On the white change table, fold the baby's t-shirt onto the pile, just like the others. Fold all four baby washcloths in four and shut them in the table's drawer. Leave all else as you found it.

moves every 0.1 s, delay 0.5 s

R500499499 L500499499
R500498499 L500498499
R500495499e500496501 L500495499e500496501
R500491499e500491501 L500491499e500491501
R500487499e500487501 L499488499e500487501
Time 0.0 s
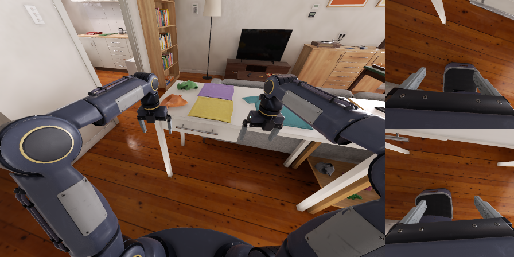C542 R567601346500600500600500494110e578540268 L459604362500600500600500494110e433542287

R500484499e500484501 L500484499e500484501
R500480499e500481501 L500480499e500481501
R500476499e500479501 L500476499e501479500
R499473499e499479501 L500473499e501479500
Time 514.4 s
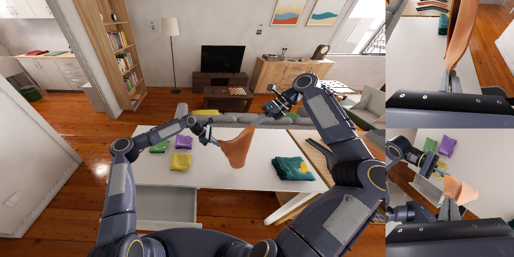C542 R570597365444583505572545553002e614584292 L537639373575566489484502401003e429602334

R500505502509491508500 L486488501502498510500
R500506502510491507500 L486487501502498510500
R500506502510492507500 L487488500502497510500
R499507502510492508500 L488488500503497510500
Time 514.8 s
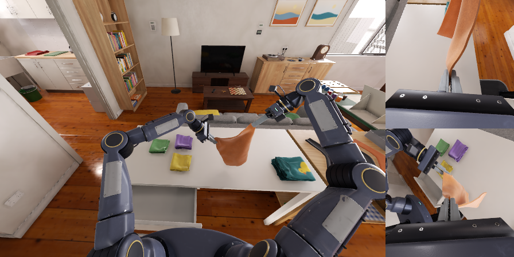C542 R571599366435576505557544569002e617591293 L531635374565576496490504401003e428591331

R500508502510491508500 L489488500503498510500
R499507502510491507500 L490489500502498510500
R499507502510492507500 L492490500502498510500
R499508503511493508500 L492490500502498510500
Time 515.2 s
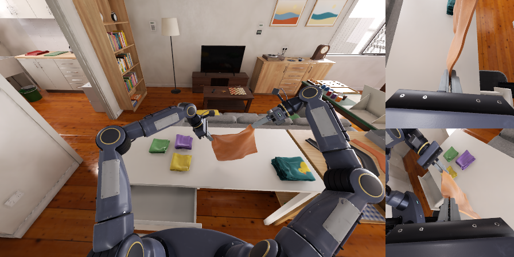C542 R571602367426567506543539582002e619599293 L526630375553585501492506400003e431582328

R499508503511494508500 L493491499501499510500
R499509503511494508500e499524504 L493491499501499511500
R499510503512494508500e498524506 L494491500501500511500
R499510504512494507500e497521504 L494492500501500510500
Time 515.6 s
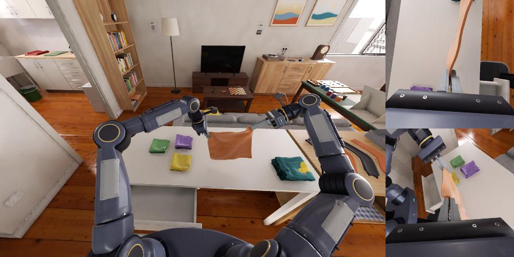C542 R571605369418557506527530591002e620607295 L521625375540592506495508400003e435576325

R499510504511495507500e496520506 L494493500501499510500
R498508502509496506500 L495493499501499508500
R499506501507497505500 L497495499501500506500
R499503500 L498497499501500504500
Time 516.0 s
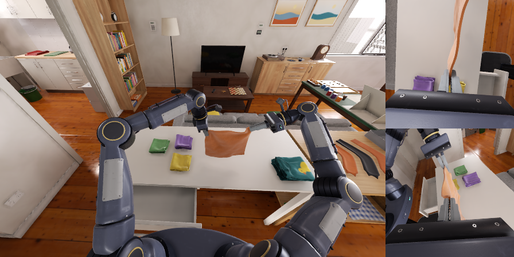C542 R572610371411545506515516598002e620617296 L519621375524597508495510401003e442572324

hold
hold
hold
hold
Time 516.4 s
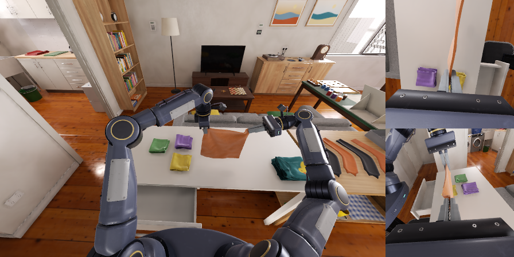C542 R572614372407535506507502600002e619624297 L517618376511599509494510401003e448570323

R499499499501499500500
L499500499
hold
hold
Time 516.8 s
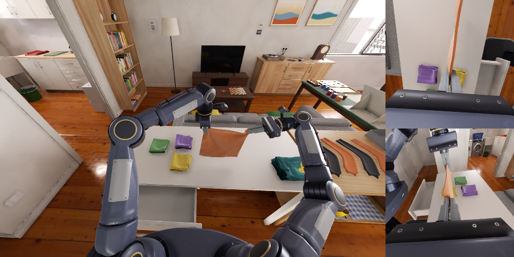C542 R572614373406534506507501600002e619624297 L517618376509599510494510401003e449570323

hold
hold
hold
hold
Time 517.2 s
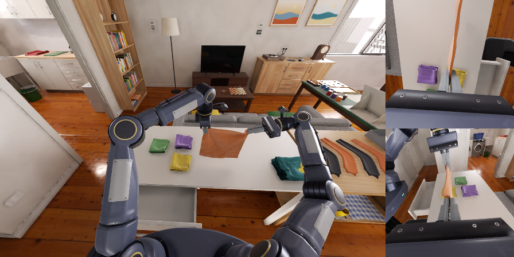C542 R572614373406534506506500600002e619624297 L517618376509599510494511401003e449570323

hold
hold
hold
hold
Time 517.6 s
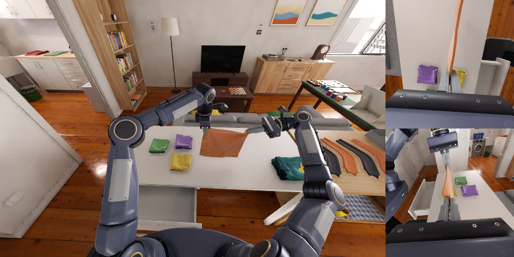C542 R572614373406534506506500600002e619624297 L517618376509599510494511401003e449570323

hold
hold
hold
hold
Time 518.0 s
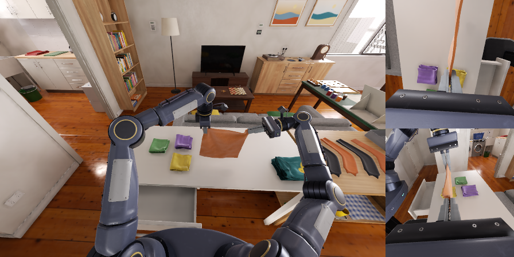C542 R572614373406534506506500600002e619624297 L517618376509599510494511401003e449570323

hold
hold
hold
hold
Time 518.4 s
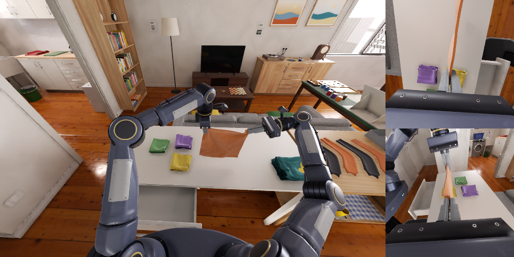C542 R572614373406534506506500600002e619624297 L517618376509599510494511401003e449570323

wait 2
R499504500 L498504500
R499509501 L498510502
R500514502501500500500 L498515502501499499500
R500517501502499499500 L498517502
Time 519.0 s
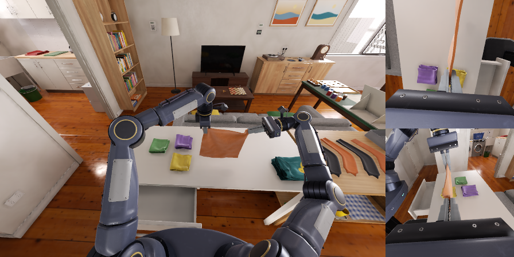C542 R572614373406534506506500600002e619624297 L517618376509599510494511401003e449570323

R499518500502499499500 L498517500
R499519499502499500500 L499518499501500499500e495509506
R499518496503499500500 L499517496
R499516493504499499500 L498516493502500500500
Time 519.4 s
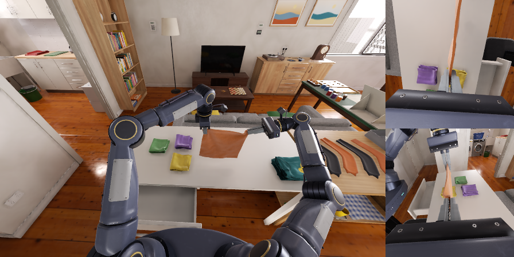C542 R572617373406534505506500600002e619626297 L517621377509599510494511401003e448571324

R499514489505499499500 L498515489502500500500
R498514486504498499500 L498514487
R498514485503498499500e503515489 L498513486502500500500
R499512485503499498500e503514489 L498512485
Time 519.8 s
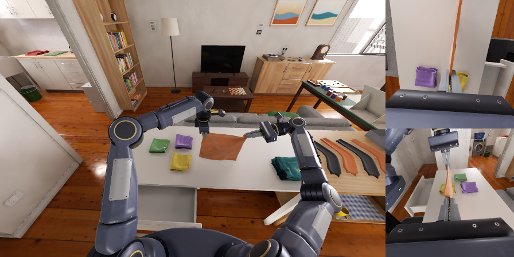C542 R572627373406534505504496600002e619631296 L517630377510599512495512401003e446574325

R499511484502499498500 L498512484501500499500
R498511484502499498500 L498511484502500499500
R498512485502499498500 L498511484
R498512485502499499500 L498512484501500500500
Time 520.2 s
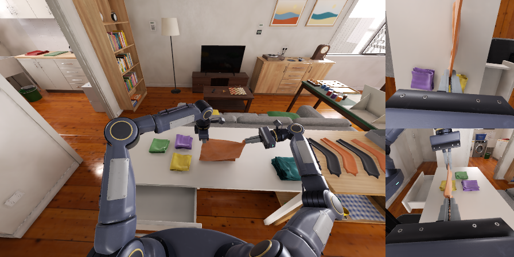C542 R572634368406535505502491600002e621637290 L516637372510598514495515401003e442573325

R498512485502499499500 L498513485501500500500
R498513484 L498513485501500500500
R499513485501499498500 L498512485501500500500e497502501
R499513485501499498500 L498513485502500500500
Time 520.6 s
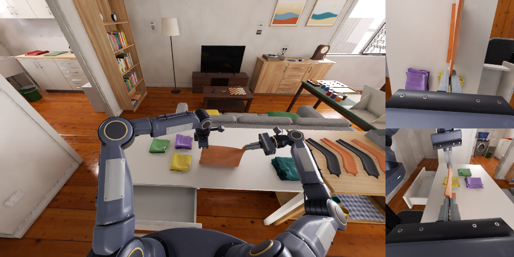C542 R571639363407537506501488599002e623642284 L516642366510598517495517402003e439571323

R498513485501499498500 L498514485
R498513485 L498513485
R499513485501500498500e500512487 L499513485501500500500
R499513486501500498500e500511487 L498513485
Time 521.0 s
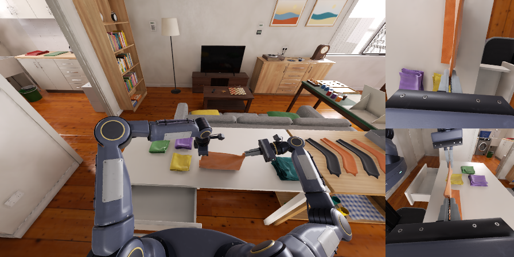C542 R571645357408538506500486599002e625646278 L516648360510598518495519402003e438571323

R498512486501499498500e500508487 L498513485
R498512485 L498513486
R499511488500500498500 L499510488
R499508491 L499508490
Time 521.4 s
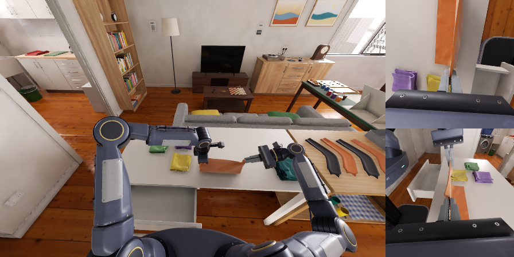C542 R571652350409541506499485599002e625650271 L515655353510597520495521402003e438570323

R499503494
hold
hold
R499499500
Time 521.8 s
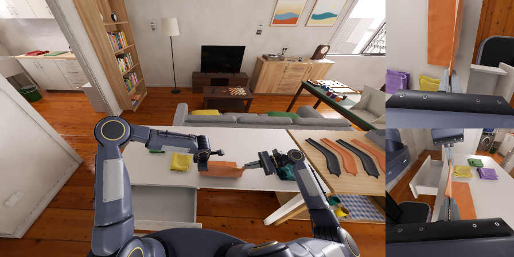C542 R570657345410543505498484599002e625653265 L515660348510597520495521402003e439570323

hold
hold
R499500502497502499500 L498500501498500500500
R499500505493504498500 L498500504496500500500
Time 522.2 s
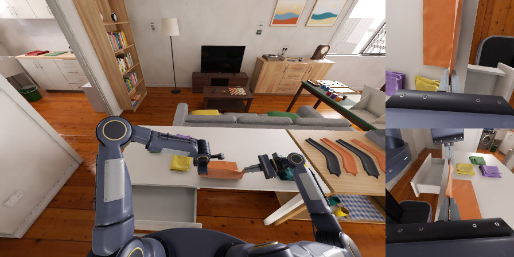C542 R570658343410544505498485599002e625654264 L515662346510597520495521402003e439570323

R499500507489505498500 L499500507493500500500
R499501509487507498500 L499501509492500500500
R499502510486508498500 L498502509492500500500
R499502510485508497500e500492512 L499502509491500500500
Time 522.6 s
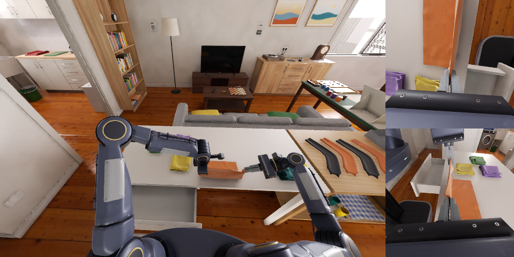C542 R570659344411545506500488599002e626653265 L515662347510598518495519402003e439571323

R499502509485508497500e500492512 L499502509492500501500
R499503510486508497500 L499502508493501501500
R499504510486509497500 L499502508493501500500
R499504509486509497500 L499504508494500500500
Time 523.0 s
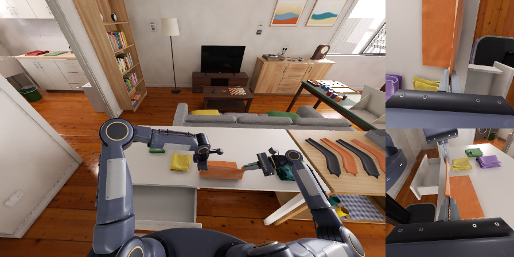C542 R570660348413548505511508599002e627648268 L515663351510599506495506400003e438576326

R499505509486509497500 L498505508494500500500
R499506509487509497500 L498505508494500500500
R498507509487510497500 L499506508494500500500
R499507509486510497500 L499507509495500500500
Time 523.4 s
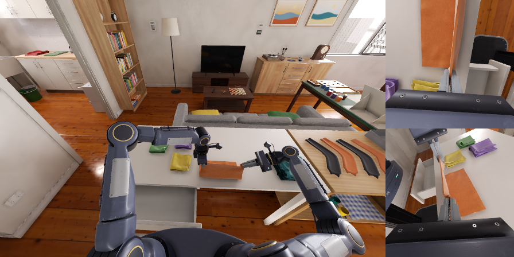C542 R570661352415552505522526594002e627644272 L515663355509600495494496400003e440582330

R499507509486509496500e497493512 L499507508495500500500
R499507509487509496500 L499507507494500501500
R499508509487510496500 L499507508494500501500
R499508509488511496500 L499508508495501500500
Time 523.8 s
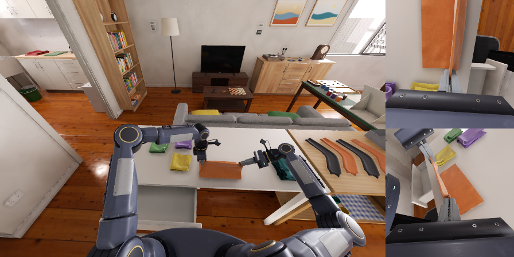C542 R570664357418557505536544582002e627640276 L515666359508599486494487401003e442588332

R499509508488511496500 L498509508495501500500
R499510509488511497500 L498509507495500500500
R499510509488510497500 L499509507495500500500
R498510509487510496500 L499510508495500500500
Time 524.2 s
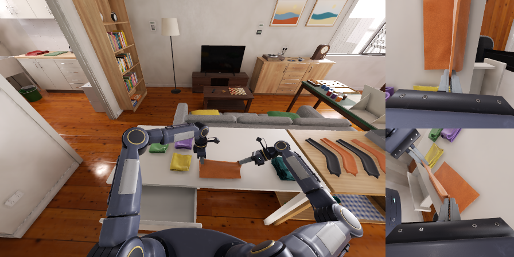C542 R570668361422562504549557565002e626636281 L515670363507597477494478403003e446594335

R498510509488511495500e494497512 L499511508495500500500
R499510508489512495500 L499511507495500500500
R499512508489512496500 L499511507495500500500
R499511508489511496500 L499512507495500500500
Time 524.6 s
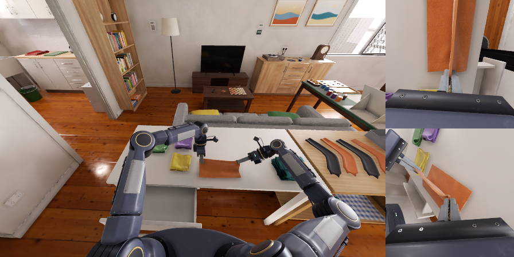C542 R570673365426567505561565545002e625634285 L514674366507595469494470405003e450600337

R499510507490510496500 L499510506496500500500
R499507504493507497500 L499507504497500500500
R499503501497504498500
R499500500 L499500499
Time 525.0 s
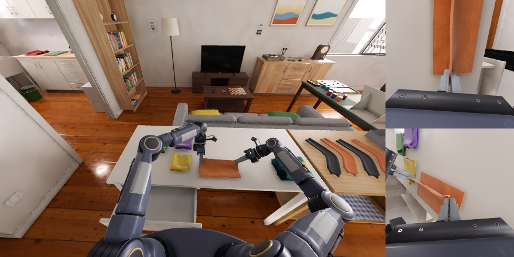C542 R570679370431573504572567518002e623632289 L514680371507592461494461408003e456608338

hold
hold
hold
hold
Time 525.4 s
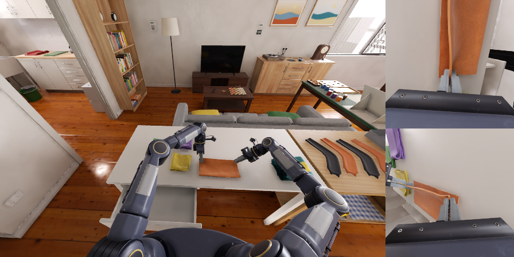C542 R570681372435576504576565506002e621631292 L514683372507590457494458410003e462614337

hold
R499497499500500500516 L499497499500500500519
R500495499 L499496500
R501495499 L499495501
R501495499 L499496501
R502496499 L499496501
R503496499 L499496501
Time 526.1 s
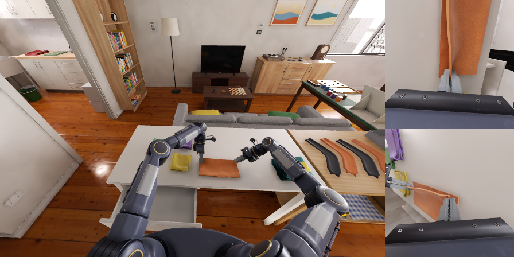C542 R570681372435576504576565506002e621630292 L514683372507590457494458410003e462613337

R506491498 L499491504
R510485498 L499485507
R512481498 L500480508
R511480499e501494499 L500480507
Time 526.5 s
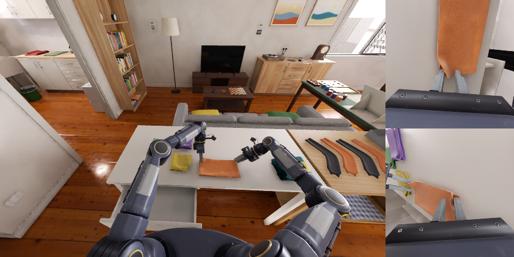C542 R571680372435575504576565506018e621629292 L514681373507590457494458410022e463613337

R506486499 L499488503
hold
L498499499
hold
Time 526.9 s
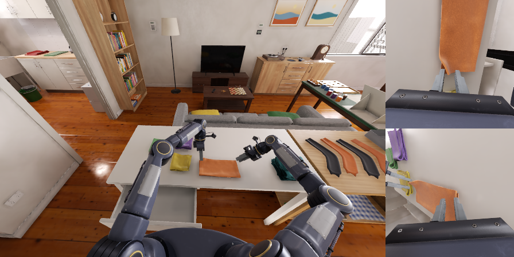C542 R574675372435575504576565506018e622626291 L514676376507590457494458410022e468612336

hold
hold
hold
L499499498
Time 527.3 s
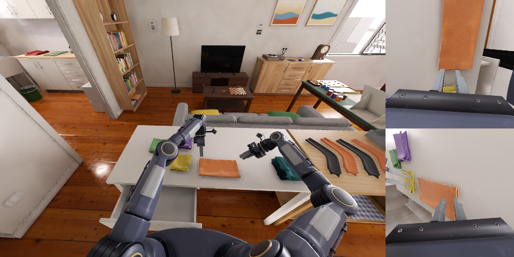C542 R577671372435576504576565506018e623625291 L515672378507590457494458410022e470612336

L499499497
hold
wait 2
R498496498499500498500 L497495499502497501500
R496493498499501496505 L494491500504494503505
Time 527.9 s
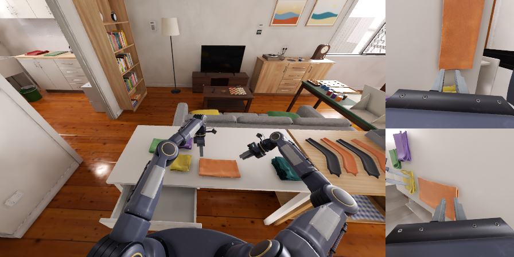C542 R577671372435575504576565506018e623625291 L515672378506590457494458410022e470612336

R494489497499502495500 L491487501505490504500
R493488496498503493508 L490485501506487505508
R491488496497503492500 L489485501507486505500
R489489496497503492510 L488487501507486505503e478482499
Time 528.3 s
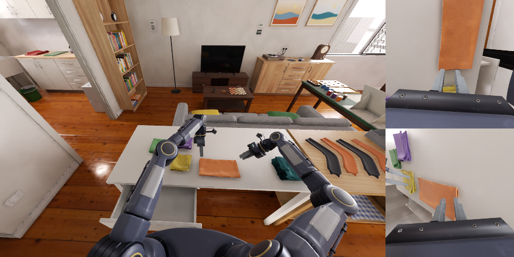C542 R577671372435576504576565506018e623624291 L515672378507590458494458409022e468611336

R488491496498503493500 L487489501507486506500e481486499
R488493496498503493500 L487491502506486506503e486486497
R487496496498502492500 L487493501505486505500
R485497496499501492505 L486496500505485504500
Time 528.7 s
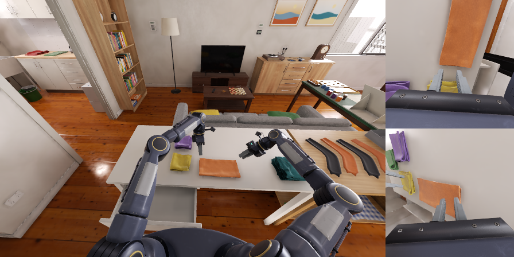C542 R574666370443582503582557501026e623617291 L511665379506595468515467407030e458601336

R483498496500500493500e494491507 L485498499504485503500
R482498496500500493500e493494509 L485498498503485503505
R480499496499500493500 L485498498503484503500
R477499496500500493504 L484497497503484503500
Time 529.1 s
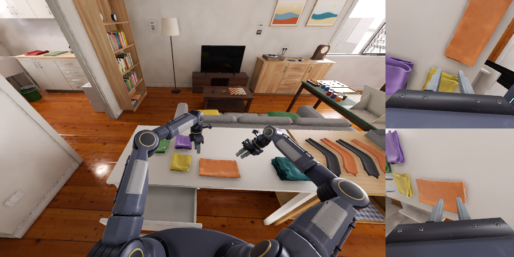C542 R569664369453588502588547495029e621611293 L506662380504597478537478410036e451594335

R476499495500500493500 L482498496502484502500
R476499495500500493500 L483498495502485502505
R475499496500500493500 L483499495503485503500
R474499496500500493504e483493517 L483498495503484503500
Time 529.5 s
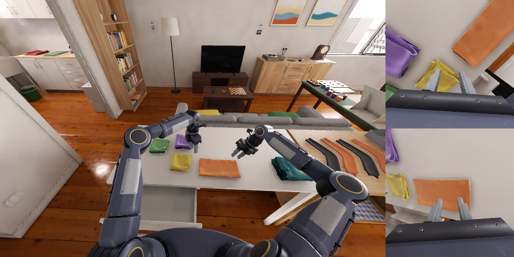C542 R561663368463593502593537495034e618606297 L500662380503599484558485420041e444589333

R474499496499500493500e481494518 L483499495503484503500
R473499495499500493500e479493518 L484499495503484503504
R475499496500500493500e479493517 L485499495502485503500
R475500496500500493504e478495517 L485500495502485502500e490494495
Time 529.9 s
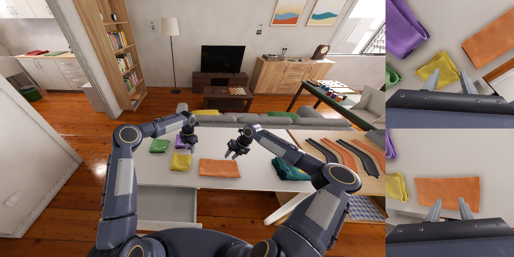C542 R552663367472596502596528495038e613601302 L493661379503599488574490434046e438583330

R474504495500500493500e476497518 L486503495503484501500e489495495
R474507496500500493500e476499517 L487507495503484501504
R473511496500500494500 L487511495502484500500
R474513496500500494500 L488513495502485500500
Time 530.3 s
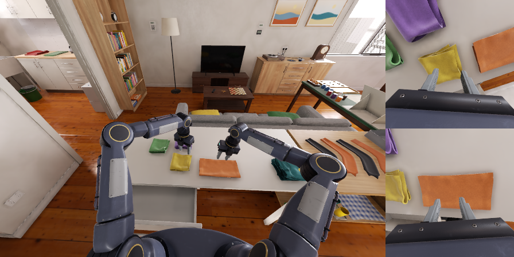C542 R541663365482598501598518494042e605597309 L486661377500600494588497453050e434578326

R479511497500500495500 L491511495502487500500
R484508497500500496503 L493508496502490500500
R492505498 L496504497501495500500
R497501498
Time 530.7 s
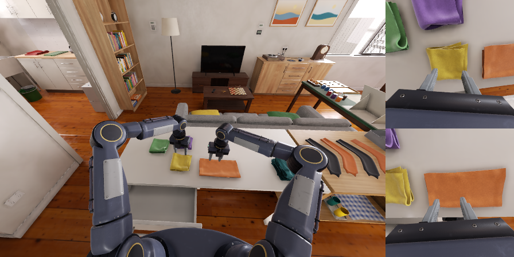C542 R528667364494600500600506494046e594597317 L480664375500600498598499479054e429576324

hold
R500499499
hold
hold
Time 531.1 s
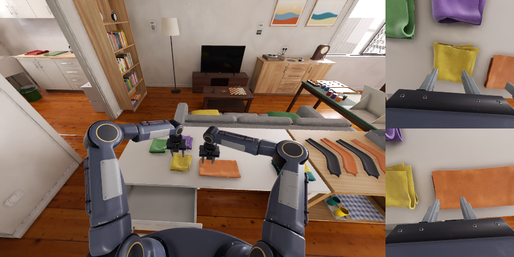C542 R522671363500600500600500494046e587597322 L477668374500600500600500494054e428575323

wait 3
R501499499 L501500500
hold
L501499500
hold
hold
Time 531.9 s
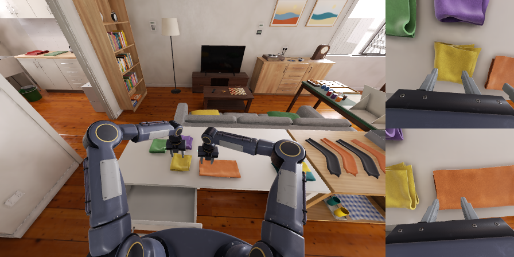C542 R521671363500600500600500494049e587597322 L477668374500600500600500494054e428575323

R499503499
R498507500
R498511500e497510504
R498514499e498512504
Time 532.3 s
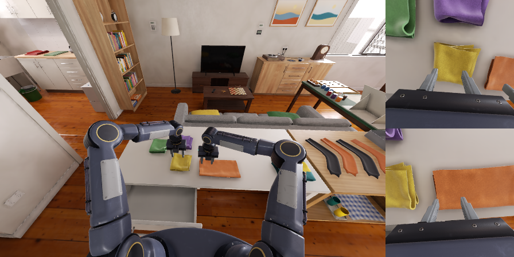C542 R522671363500600500600500494049e587597321 L477668374500600500600500494054e428575323

R498515499500500500500e497511504
R498515499e496510504
R499514499e497508503
R500514499e497508503
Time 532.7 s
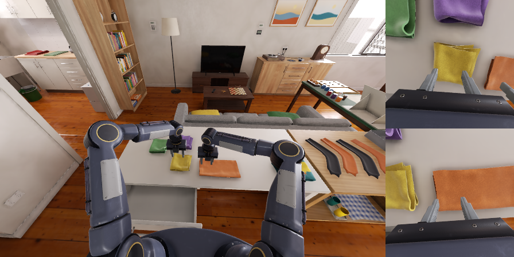C542 R521675363500600500600500494049e586599322 L477668374500600500600500494054e428575323

R500512499e499508502
R500509499e499508502
R500504499
R500501499500500500497
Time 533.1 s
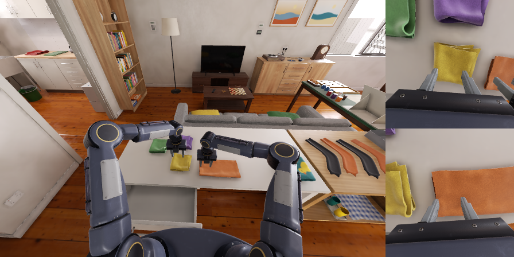C542 R520681363500600500600500494049e585603324 L477668374500600500600500494054e428575323

R500500499500500500509
hold
hold
hold
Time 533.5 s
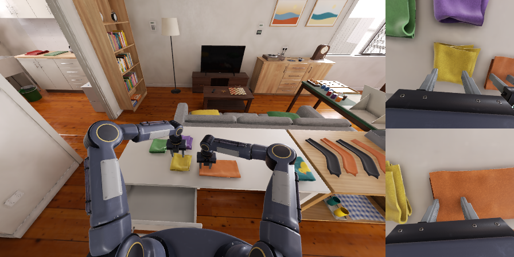C542 R520685363500600500600500494049e585606324 L477668374500600500600500494054e428575323

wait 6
R501501499
R501502499
R500502499
R500502499
R500502499
hold
R500503499
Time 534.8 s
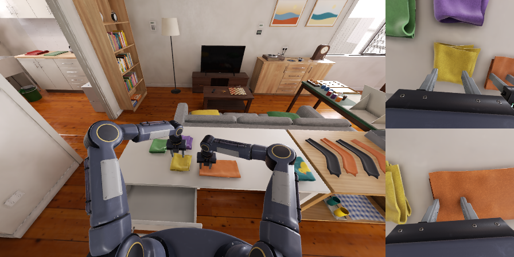C542 R520685363500600500600500494048e585606324 L477668374500600500600500494054e428575323

R500503499500500500492
hold
hold
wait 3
R501503499500500500493
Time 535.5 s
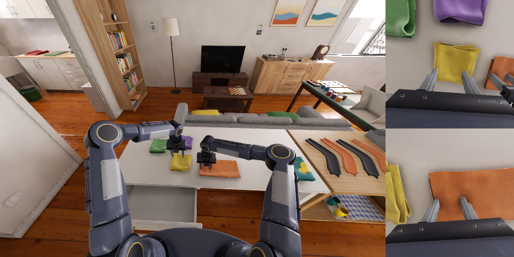C542 R520686363500600500600500494048e585606324 L477668374500600500600500494054e428575323

hold
hold
hold
R501502499500500500493
hold
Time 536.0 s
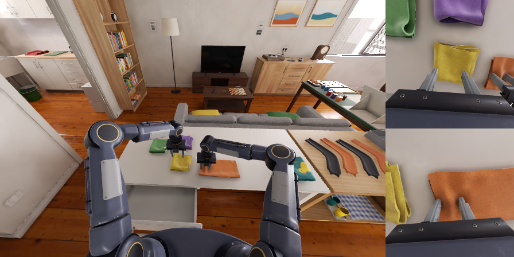C542 R520686363500600500600500494034e585606324 L477668374500600500600500494054e428575323

R501503499
hold
R501503499500500499492
hold
R501503499500500500500
